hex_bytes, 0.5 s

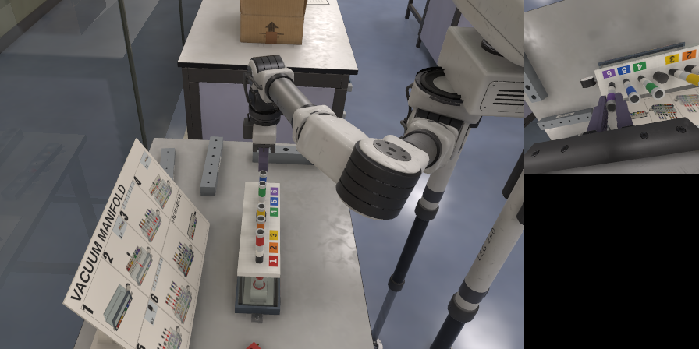R 23 614 777, 0 100 0, -3 0 -100, 14. Base. Camera 827, 2 64 77, 100 -3 0

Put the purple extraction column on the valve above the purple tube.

7FF80384F800800800FF9800800800
